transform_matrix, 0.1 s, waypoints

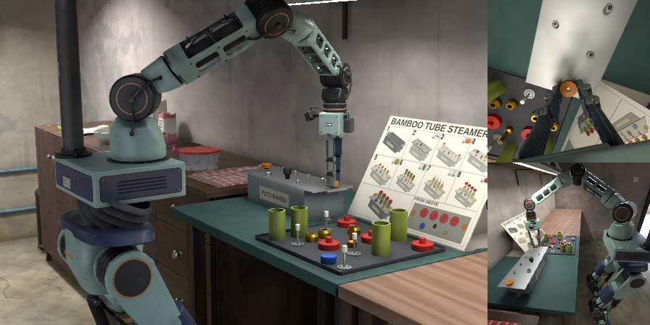R 590 -38 898, -1 0 -100, 85 53 0, 30. Base. Camera -650 -1540 1283, 53 83 -17, 84 -54 -1
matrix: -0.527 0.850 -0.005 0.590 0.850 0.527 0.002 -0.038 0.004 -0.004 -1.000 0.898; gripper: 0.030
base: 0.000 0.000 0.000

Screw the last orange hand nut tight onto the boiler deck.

matrix: 0.134 0.991 -0.003 0.591 0.991 -0.134 0.005 -0.037 0.005 -0.004 -1.000 0.898; gripper: 0.024
